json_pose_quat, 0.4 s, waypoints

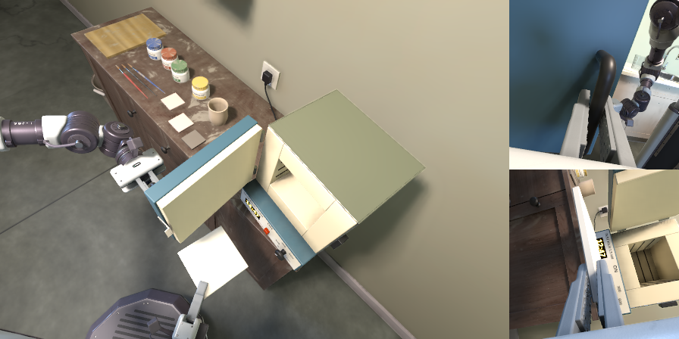R 283 -227 49, 100 -7 -1, 1 0 100, 9. L 398 -108 230, -61 -79 1, -79 61 0, 14. Camera 199 -294 798, 51 1 -86, 19 -98 11
{"right": {"position": [0.283, -0.227, 0.049], "rotation": [0.516, 0.520, 0.482, 0.480], "gripper": 0.009}, "left": {"position": [0.398, -0.108, 0.230], "rotation": [0.636, 0.312, -0.632, 0.313], "gripper": 0.014}}

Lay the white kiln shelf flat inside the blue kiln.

{"right": {"position": [0.307, -0.262, 0.108], "rotation": [0.502, 0.495, 0.498, 0.504], "gripper": 0.000}, "left": {"position": [0.445, -0.075, 0.229], "rotation": [0.639, 0.304, -0.639, 0.301], "gripper": 0.000}}
